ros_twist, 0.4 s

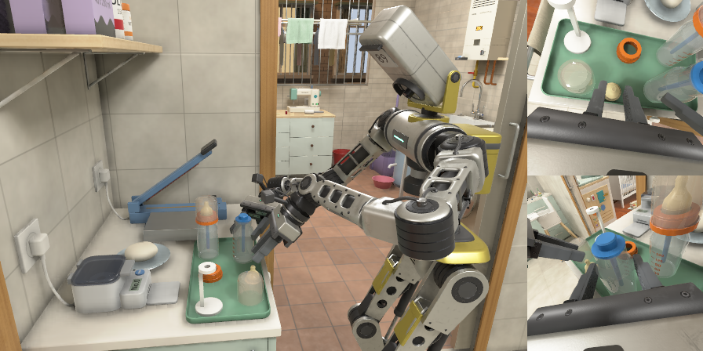R 538 118 84, 47 82 -33, 87 -50 0, 57. L 500 220 79, 63 5 -77, 7 -100 0, 28. Camera 484 999 529, 0 -95 -31, -100 -1 1

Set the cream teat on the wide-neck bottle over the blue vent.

right_twist: {linear: {x: 0.000, y: 0.000, z: 0.000}, angular: {x: 0.00, y: 0.00, z: 0.00}}
right_gripper: {position: 0.051}
left_twist: {linear: {x: 0.016, y: -0.002, z: -0.037}, angular: {x: 0.00, y: 0.00, z: 0.00}}
left_gripper: {position: 0.028}
